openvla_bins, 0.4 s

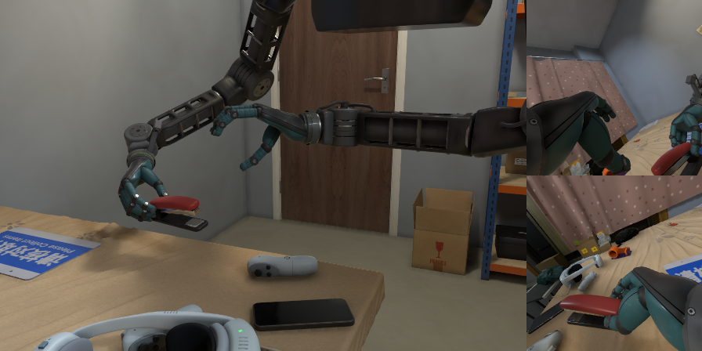R -222 64 978, 69 64 -33, -62 29 -73, 24, tips 15 27 124, 22 68 125, 4 64 125, -13 64 121. L -60 -54 868, -78 62 0, 58 73 37, 75, tips 15 -2 124, 21 -91 125, 4 -92 125, -12 -92 121. Base. Camera 404, -2 -97 -24

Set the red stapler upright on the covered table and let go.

121 147 134 107 75 134 23 128 128 128 128 128 128 128 128 128 128 128 128 128 128 128 128 128 128 198 128 128 128 128 128 128 128 128 128 128 128 128 128 128 128
